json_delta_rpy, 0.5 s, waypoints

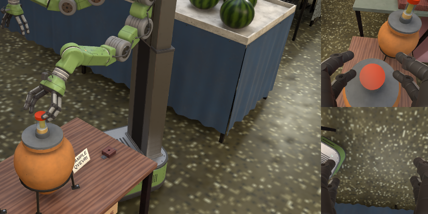R 522 -451 328, 6 4 -100, 56 -83 0, 126, tips 18 -74 147, 18 74 147, -18 74 147, -18 -74 147. L 656 520 436, 66 38 -64, 50 -87 1, 69, tips 18 43 147, 18 -42 147, -18 -41 146, -18 42 147. Base. Camera 935 1762 1344, -45 -69 -56, -87 49 10

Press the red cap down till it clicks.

{"right": {"position": {"x": 0.2, "y": 0.1, "z": -0.1}}, "left": {"position": {"x": -0.9, "y": 0.0, "z": 1.3}, "thumb": {"thumb_x": 0.0, "thumb_y": -0.4, "thumb_z": 0.0}, "index": {"index_x": 0.0, "index_y": 0.1, "index_z": 0.0}, "middle": {"middle_x": 0.0, "middle_y": -2.1, "middle_z": 0.4}, "ring": {"ring_x": 0.0, "ring_y": 0.5, "ring_z": 0.0}}, "base": {"forward": -0.2, "left": 0.1, "turn_left": 0.0}}
